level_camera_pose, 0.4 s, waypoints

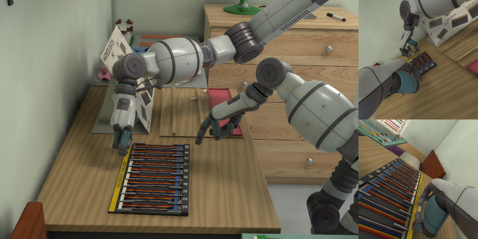R -146 669 1194, -5 100 -5, -13 -5 -99, 10, tips 24 36 133, 27 78 136, 9 55 81. L 150 621 1165, 1 100 -1, 100 -1 -3, 0, tips 44 -96 117, 40 -136 150, 7 -50 81. Base. Camera 697, 1 42 91, 100 -3 0
R464667549495600495487495401010t500500500i500500500m500500500 L538655541501600499600499497000t500500500i500500500m500500500 B500500500

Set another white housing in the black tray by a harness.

R463668548494600495488494401000t500504499i501496499
